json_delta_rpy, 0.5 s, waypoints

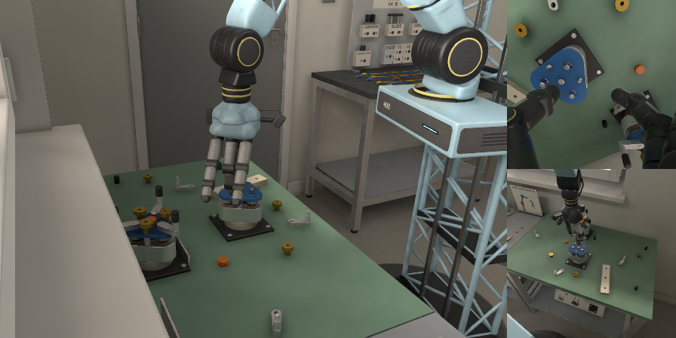R 618 124 148, -1 0 -100, 41 91 0, 69, tips 0 -55 176, 30 122 159, 0 37 178, -30 125 157. Base. Camera 792 1020 562, -21 -89 -40, -98 22 2

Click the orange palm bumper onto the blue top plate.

{"arm": {"position": {"x": 18.9, "y": 44.3, "z": -3.2}, "rotation": {"roll": 0.1, "pitch": -0.2, "yaw": -5.2}, "grip": 0.25, "thumb": {"thumb_x": 0.0, "thumb_y": 20.2, "thumb_z": 0.1}, "index": {"index_x": 0.0, "index_y": 2.7, "index_z": -2.9}, "middle": {"middle_x": 0.0, "middle_y": -11.1, "middle_z": 0.0}, "ring": {"ring_x": 0.0, "ring_y": -0.3, "ring_z": 0.6}}}
